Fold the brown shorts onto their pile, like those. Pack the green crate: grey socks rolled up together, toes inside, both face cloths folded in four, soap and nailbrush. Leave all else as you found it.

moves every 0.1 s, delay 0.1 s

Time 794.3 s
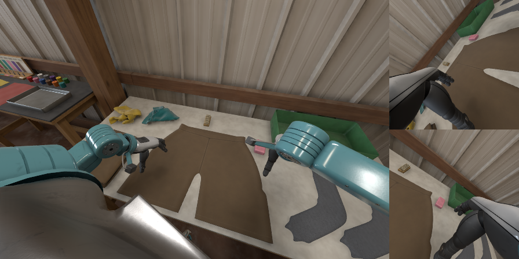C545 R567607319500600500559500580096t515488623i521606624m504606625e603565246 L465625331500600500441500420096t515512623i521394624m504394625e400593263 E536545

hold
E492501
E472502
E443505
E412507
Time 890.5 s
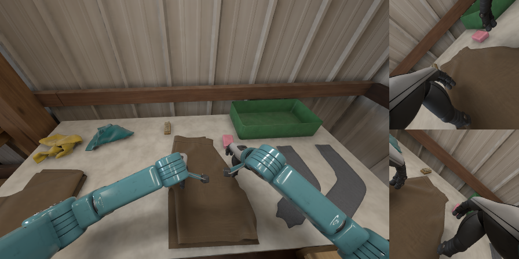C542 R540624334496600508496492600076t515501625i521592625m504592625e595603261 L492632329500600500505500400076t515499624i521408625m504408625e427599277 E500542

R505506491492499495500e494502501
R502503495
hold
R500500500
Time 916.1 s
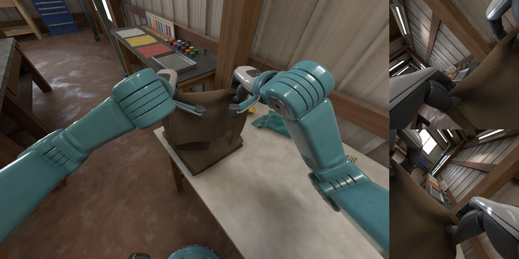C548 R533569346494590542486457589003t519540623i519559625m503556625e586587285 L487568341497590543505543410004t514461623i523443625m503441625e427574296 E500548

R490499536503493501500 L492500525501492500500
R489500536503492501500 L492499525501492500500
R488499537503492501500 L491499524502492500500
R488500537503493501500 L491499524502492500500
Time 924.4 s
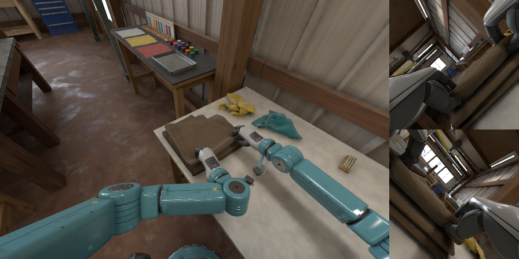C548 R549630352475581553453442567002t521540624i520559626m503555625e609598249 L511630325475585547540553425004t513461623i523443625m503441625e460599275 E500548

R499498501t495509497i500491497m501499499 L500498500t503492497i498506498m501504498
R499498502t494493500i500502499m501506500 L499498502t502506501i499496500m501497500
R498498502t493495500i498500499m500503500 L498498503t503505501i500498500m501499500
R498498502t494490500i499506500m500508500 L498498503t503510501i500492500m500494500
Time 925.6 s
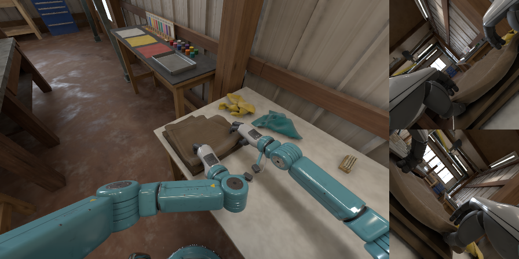C548 R547628354475581553453442567033t515522624i521571625m504571625e608598251 L510627328475585547540553425034t515478625i521429625m504429625e459598277 E500548

R498498502t500498500i500502500m500502500 L499499502t500502500i500498500m500498500
R498498503t500494500i500506500m500507500 L498498503t500506500i500494500m500493500
R498498503t500498500i500502500m500502500 L498498503t500501500i500498500m500499500
R498498502t500493500i500507500m500507500 L499498503t500506500i500494500m500494500
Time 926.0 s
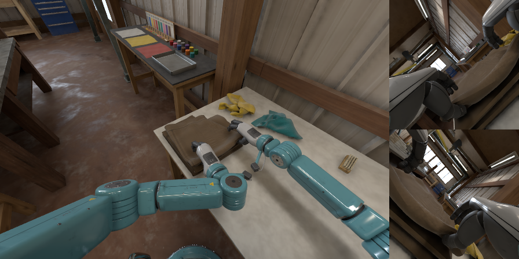C548 R546627355475581553453442567044t515517624i521576625m504577625e607598252 L509627329475585547540553425044t515483625i522424625m504423625e458597277 E500548

R499498501t500498500i500502500m500501500 L499498502500501500500t500502500i500498500m500499500
R501498499499500501500t500494500i500506500m500506500 L501498500t500507500i500493500m500493500
R503498496498499501500 L503498496499501500500
R507497491497499501500 L507497492498502500500
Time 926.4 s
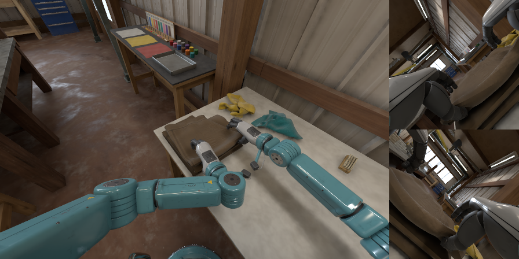C548 R546626355475581552453443567055t515512624i521582625m504582625e608598253 L509626329476585547539553425055t515488625i522418625m504418625e458597278 E500548

R511496486496499502500 L509495489498504499500
R512494482495499503500 L511492487498506499500e502504494
R513491482494500502500 L512490488497506499500e502504494
R513487483494501500500 L512486492495507498500
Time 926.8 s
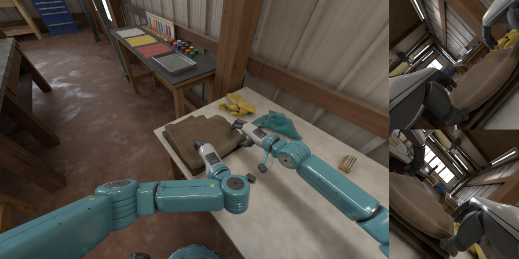C548 R551624349472584547454445570059t515510624i521584625m504584625e615593249 L513624325480587545535550420060t515491625i522416625m504416625e459598276 E500548

R512483484494502499500 L511482497494507498500
R511481485495503498500 L511479500493507498500
R510480486495504497500 L510478501493507497500e501490511
R509482488495503497500 L509480502494507497500e500489512
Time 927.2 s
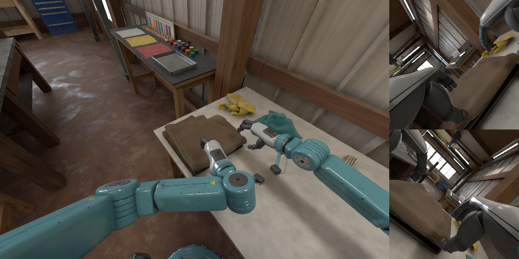C548 R556617342475588541455452575059t515510624i521584625m504584625e620589244 L518616323487591539528541413060t515491625i522416625m504416625e459596279 E500548

R507484490496503497500 L508484502494506498500e501491509
R505489493497502498500 L506489501496504499500e502493506
R503493495498501499500 L504492500498502499500e501495505
R502497498 L501496500499501500500
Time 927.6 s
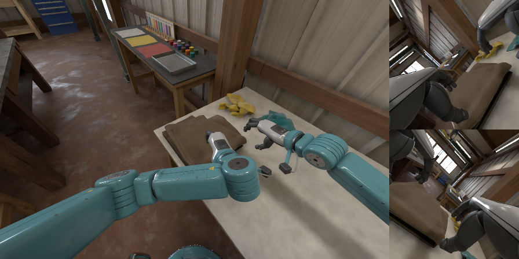C548 R558611338479591537457458580059t515510624i521584625m504584625e622587243 L521610323492594533522534409060t515491625i522416625m504416625e460593282 E500548

R501499500
hold
hold
hold
R500497500 L500498500
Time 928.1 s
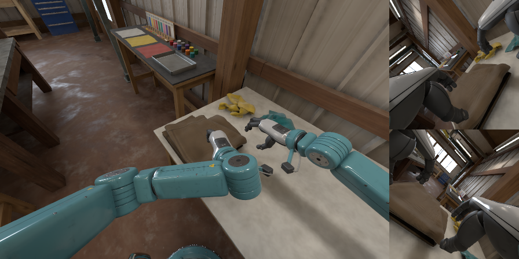C548 R559611337480591537457458580059t515510624i521584625m504584625e623586243 L521609323492594533521534408060t515491625i522416625m504416625e460592282 E500548

R500490500e499492499 L500491500e499488500
R500481500e499482498 L501481500e498474503
R500475499e499476499 L500474500e496462508
R500475499e500476500 L500474499e495455514
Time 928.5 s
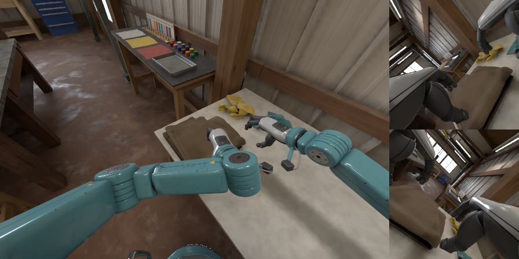C548 R559610339480591537457458580059t515510624i521584625m504584625e623587245 L522609325492594533521534408060t515491625i522416625m504416625e460592285 E500548

R500477501e500476500 L500476500e495451517
R500481501e499478499 L500482501e496459510
R500489500e498484498 L499490501e497475501
Re499493498
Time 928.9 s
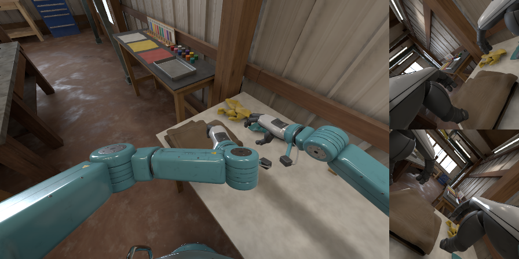C548 R559610342480591537457458580059t515510624i521584625m504584625e622586248 L521609328492594533521534408060t515491625i522416625m504416625e458581293 E500548

R500501500
hold
hold
hold
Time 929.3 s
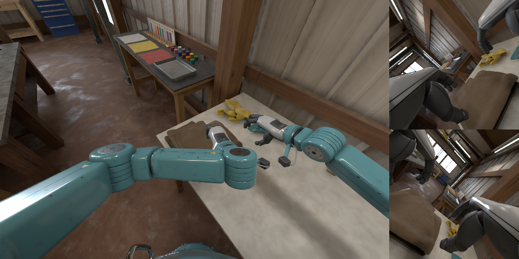C548 R559611342480591537457458580059t515510624i521584625m504584625e622586247 L521610328492594533521534408060t515491625i522416625m504416625e458582292 E500548

hold
B500499496
B499498489
B499497480
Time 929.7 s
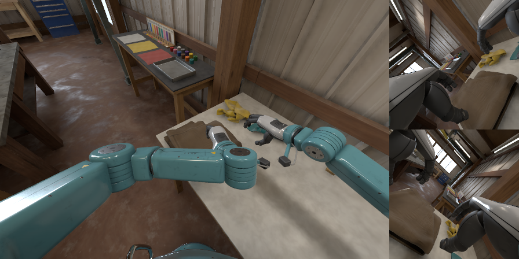C548 R559611342480591537457458580059t515510624i521584625m504584625e622586247 L521610328492594533521534408060t515491625i522416625m504416625e458582292 E500548

B498496472
B498495465
B497494458
B497492452
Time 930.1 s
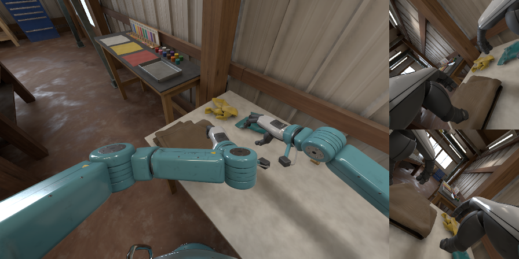C548 R559611342480591537457458580059t515510624i521584625m504584625e622586247 L521610328492594533521534408060t515491625i522416625m504416625e458582292 E500548

B496491445
B496491439
B496491434
B496490430
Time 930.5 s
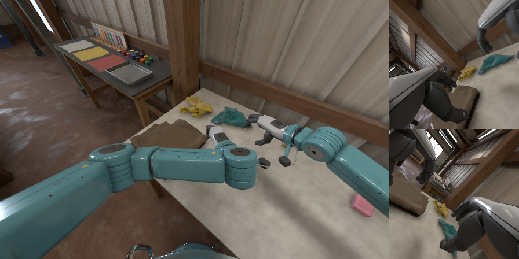C548 R559611342480591537457458580059t515510624i521584625m504584625e622586247 L521610328492594533521534408060t515491625i522416625m504416625e458582293 E500548

B495489426
B494488422
B494488420
B495488419
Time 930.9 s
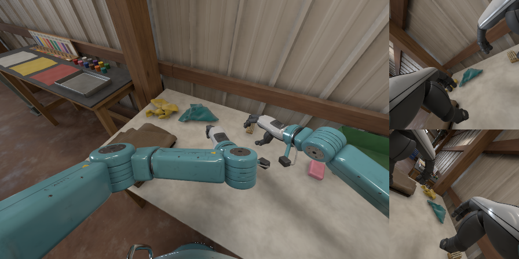C548 R559611342479591537457458580059t515510624i521584625m504584625e622586248 L521610328492594533521534408060t515491625i522416625m504416625e458581293 E500548

B495488418
L500500500 B494487418
B494487418
B494488420
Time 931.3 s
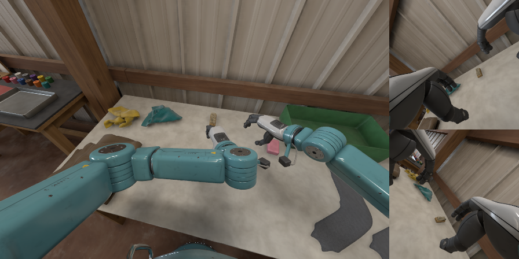C548 R559611342479591537457458580059t515510624i521584625m504584625e622586247 L521610328492594533521534408060t515491625i522416625m504416625e458581293 E500548

B495489422
B495489426
B495489429
B496490434
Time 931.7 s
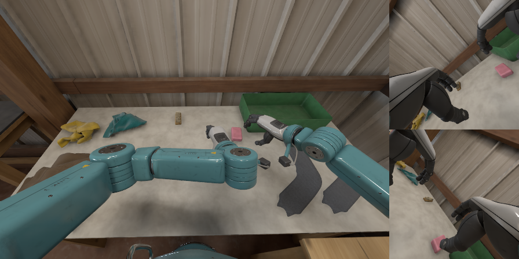C548 R559611342479591537457458580059t515510624i521584625m504584625e622586247 L521610328492594533521534408060t515491625i522416625m504416625e458582292 E500548

B496491439
B496492445
B497493451
B498494457
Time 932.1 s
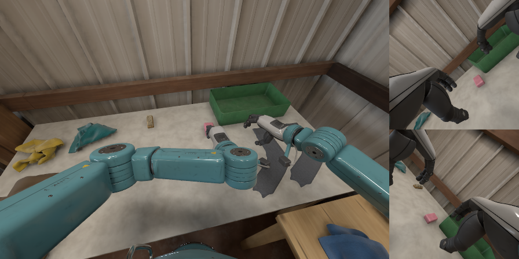C548 R559611342479591537457458580059t515510624i521584625m504584625e622586248 L521610328492594533521534408060t515491625i522416625m504416625e458582293 E500548

B498494465
B498495472
B499497480
B499499488
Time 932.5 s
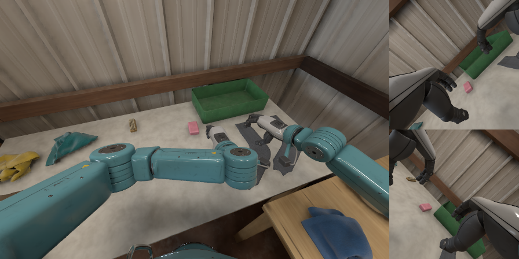C548 R559611342479591537457458580059t515510624i521584625m504584625e622586248 L521610328492594533521534408060t515491625i522416625m504416625e458582293 E500548

hold
hold
hold
hold
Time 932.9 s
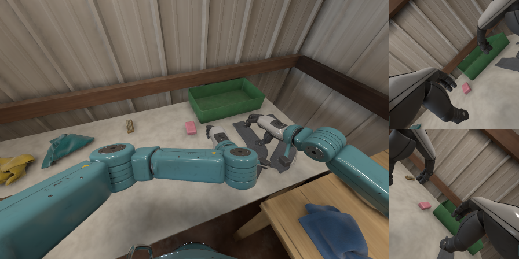C548 R559611342480591537457458580059t515510624i521584625m504584625e622586248 L521610328492594533521534408060t515491625i522416625m504416625e458582293 E500548

E497500
E479500
E452500
E428500
E421500
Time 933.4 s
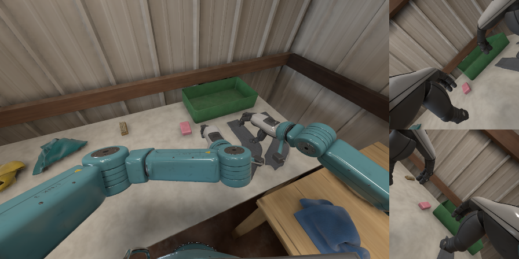C548 R545611348476591534448458574059t515510624i521584625m504584625e619586261 L510610329488594532532534411060t515491625i522416625m504416625e451582287 E493548

E436500
hold
hold
hold
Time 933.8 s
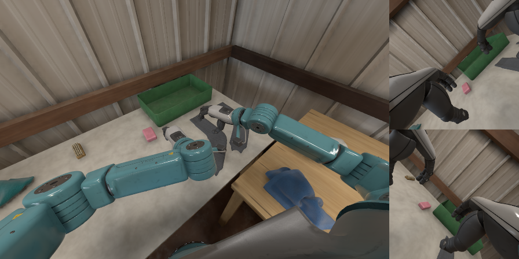C548 R514611355468591527431458558059t515510624i521584625m504584625e607586289 L484610328480594528553534422060t515491625i522416625m504416625e438582272 E479548

hold
hold
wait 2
R502501501499502500500t500495500i500505500m500505500 L497500499500501500500t500494500i500505500m500505500
R505502502499504499500t500489500i500510500m500510500 L492501497500502500500
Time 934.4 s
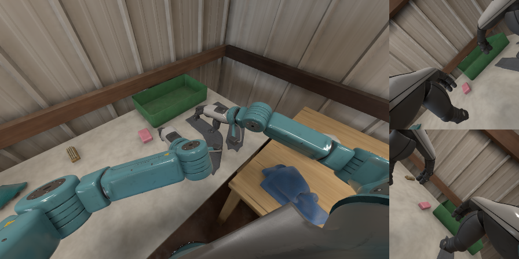C548 R513611355468591526430458559061t515509624i521585625m504585625e607586290 L483610327480594528554534423058t515490625i522417625m504417625e437582271 E478548

R510504504498507498500i500509500 L484501495499504500500i500505500m500505500
R514506506497510498500 L477502493498507499500t500496500i500505500m500505500
R517508508495513498500 L472502491498509499500t500496500i500505500m500505500
R520508509495516497500 L468503490498509499500t500496500e457498484
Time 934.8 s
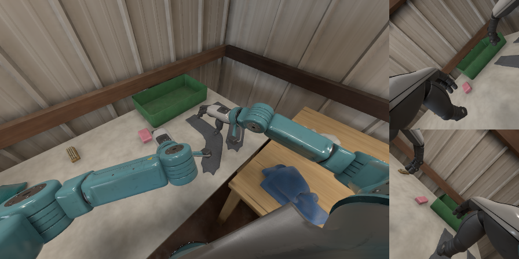C548 R519613357473593526438463569079t515499624i521594626m504594625e606588288 L474610325484595527547532418045t515483625i522424625m504424625e425582267 E478548

R521509510495516496500 L467503490498509499500t501492498i499506499m500503499e455495482
R521509510495516496500 L467503489498509499500t500499500i500501500m500501500e456493479
R521509510495516496500 L467503489498510499500
R521509509495516497500 L466503489498510499500
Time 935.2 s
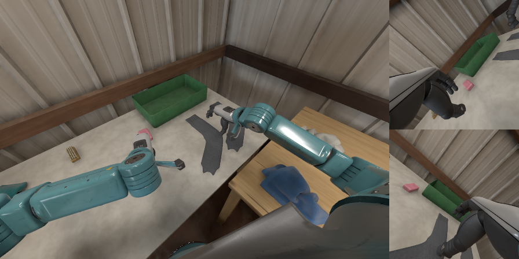C548 R527617361483595524452470583080t515499624i521594626m504594625e605590287 L463612321488596527537530412038t515479624i521427625m504426625e411581261 E478548

R521509509495516497500 L466503489499510499500i500499500
R522510510495516497500 L466504488499510499500
R521511510495516497500 L465505487498510500500e463483463
R521512509494516497500 L463506486498511500500e464479460
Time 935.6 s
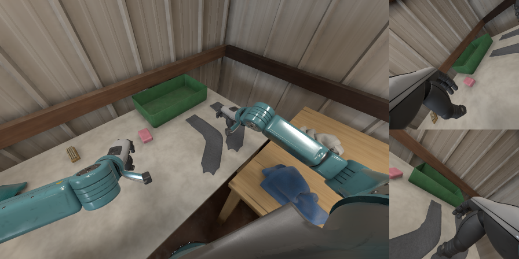C548 R537622365493598519475480595080t515499624i521594625m504594625e602594286 L447613315493596526522527406041t515481625i521426625m504426625e390575243 E478548

R520514508494517498500 L462508485499512500500e466478454
R520517507494517499500 L460510482499513499500
R520518506495516499500 L459511480500514499500
R519519506495516499500 L458512479500514499500
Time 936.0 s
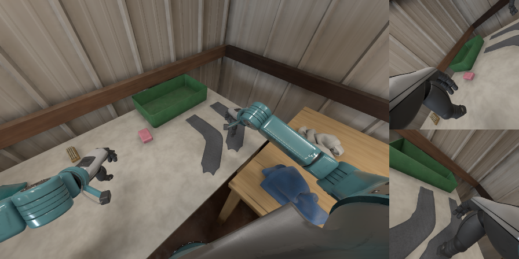C548 R546628368498599511498489599080t515499624i521594625m504594625e598596286 L430617308499597526504526404041t515481625i521426625m504426625e378566223 E478548

R519519506494516500500 L458512479500514500500
R519519506494516500500 L458513479500514500500
R518518505495514500500 L462512481500513500500
R515516504496512500500 L468510483500511499500
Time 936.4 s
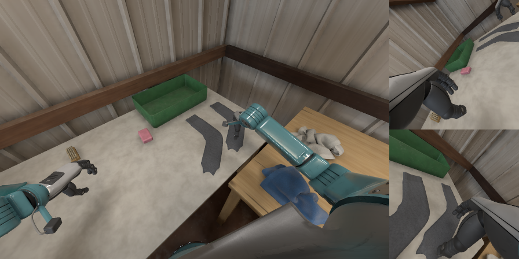C548 R554636370500600503520497598080t515499624i521594625m504594625e594599287 L413623299503597525485526405041t515481625i521426625m504426625e374556205 E478548

R511511503497509500500 L477506489500508499500
R507507502498506500500 L485504493500505500500
hold
hold
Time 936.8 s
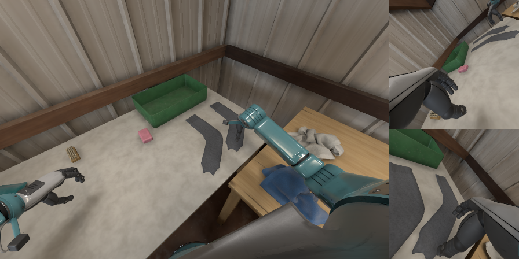C548 R557640370499600500529500596080t515499624i521594625m504594625e593599287 L406625296506597525477526406041t515481625i521426625m504426625e373553201 E478548

R500500500
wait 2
R500503501
R500508501
R499516501
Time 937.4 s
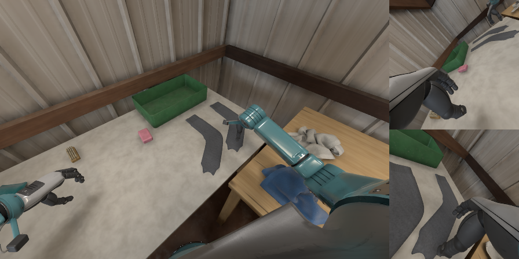C548 R557641371500600500529500596080t515499624i521594625m504594625e592600287 L406625296506597525477526406041t515481625i521426625m504426625e373552201 E478548

R499523502500500499500 L499500500
R498526502
R498524502
R499518502 L500500500
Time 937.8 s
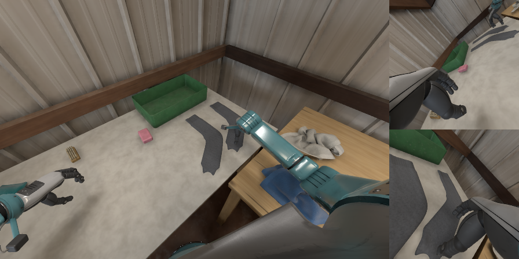C548 R557650372500600500529500596080t515499624i521594625m504594625e589602286 L406625296506597525477526406041t515481625i521426625m504426625e373552201 E478548

R499512501
R500505501
hold
hold
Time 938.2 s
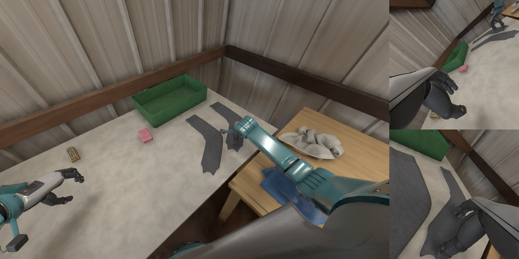C548 R557654372500600500529500596080t515499624i521594625m504594625e588602286 L406625296506597525477526406041t515481625i521426625m504426625e373552201 E478548

R500500500
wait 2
R500501500
R500502500
R500503500
hold
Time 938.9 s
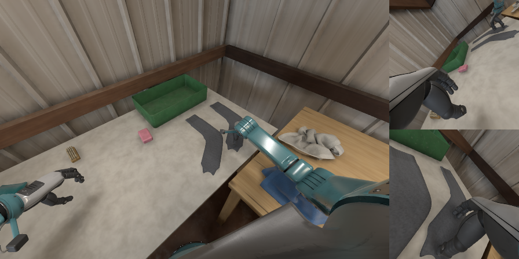C548 R557655372500600500529500596080t515499624i521594625m504594625e588603286 L406625296506597525477526406041t515481625i521426625m504426625e373552201 E478548

R500502500
R500503500
hold
R500502500
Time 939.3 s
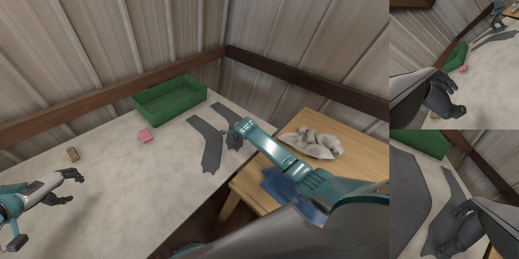C548 R557656372500600500529500596080t515499624i521594625m504594625e588603286 L406625296506597525477526406041t515481625i521426625m504426625e373552201 E478548

hold
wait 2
Rt501505500i500498500m500498500
R500501500t501516501i499490501m500495500
R500502500t501527499i499483500m500490499
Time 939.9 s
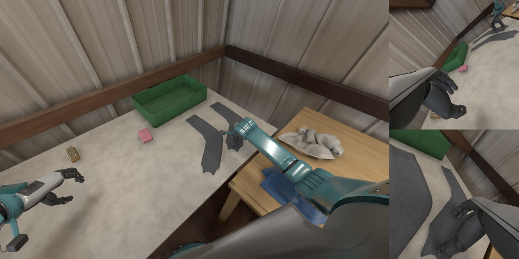C548 R557656372500600500529500596076t515502624i521592626m504593625e588603286 L406625296506597525477526406041t515481625i521426625m504426625e373552201 E478548

R500503500i499484499m500490499
Rt501512498i500490499m500491500
Rt500506499i500492499m500490500
Rt500501499i501496499m500494500
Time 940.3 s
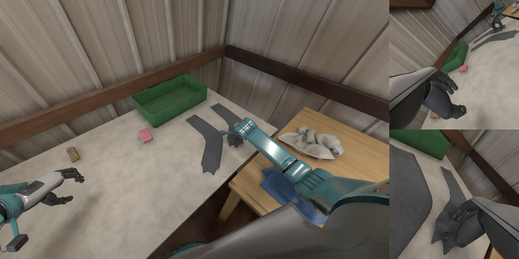C548 R557657372500600501529499596037t516525623i520575625m504579625e588603286 L406625296506597525477526406041t515481625i521426625m504426625e373552201 E478548

Rt499491501i501504500m500502500
Rt499481502i500514501m500510501
Rt499480501i500516501m500512501
Rt500483500i500513500m500510501
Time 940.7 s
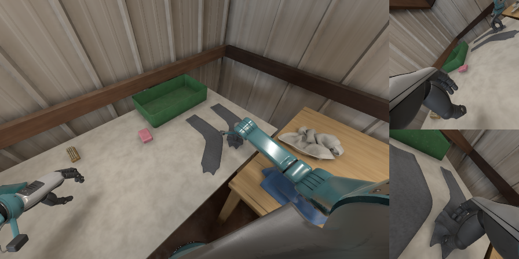C548 R557656372500600501529499596058t515512625i521585626m504585625e588603286 L406625296506597525477526406041t515481625i521426625m504426625e373552201 E478548

Rt500488499i500508499m500507500
Rt501492499i500505499m500506500
Ri500502500
Rt500502500i500498500m501500500
